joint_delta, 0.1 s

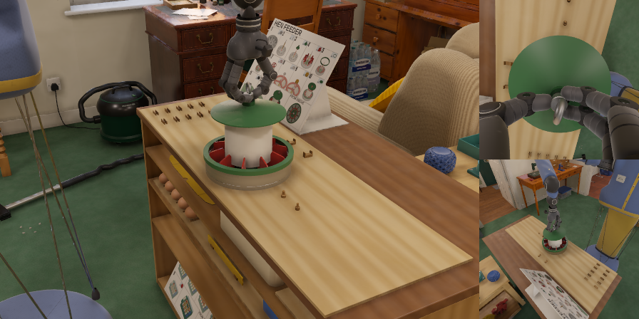R joints 109 47 -121 121 -69 2 -26, 643 -268 212, 0 -1 -100, -99 -13 0, 11, tips 0 -21 159, 15 12 160, -15 13 160. Torso joints 785. Base. Camera 66 -1439 706, 38 81 -46, 90 -43 -1

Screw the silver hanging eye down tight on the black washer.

R494502511498491503743489t500512494i500491496m500489495 T498 B500500500
